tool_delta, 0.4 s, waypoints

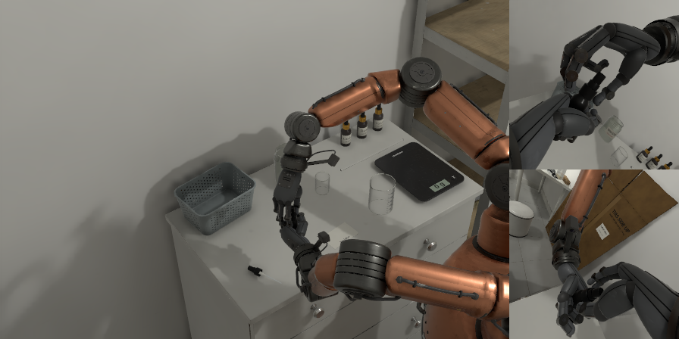R 30 1161 1160, 5 100 -4, -49 -1 -87, 32, tips 12 17 105, 20 61 106, 5 61 105, -8 34 55. L 56 1200 1209, 37 1 93, 93 0 -37, 0, tips 20 -54 89, 17 -34 56, 2 -30 52, -8 -29 47. Camera 2218, -3 66 75, 100 5 0

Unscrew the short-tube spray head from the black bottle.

R500500500499501583501t500500500i500500500m500501500r500500499 L500500499t503484485i500499493m500496496r500497496
